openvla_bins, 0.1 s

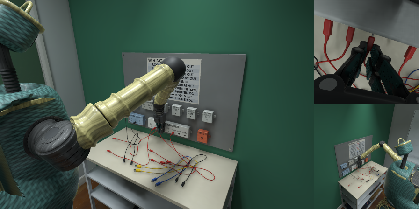R 31 199 1347, 8 90 42, 85 16 -51, 11. Camera 766, -2 -94 -34

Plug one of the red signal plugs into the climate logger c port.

130 127 132 128 128 128 0
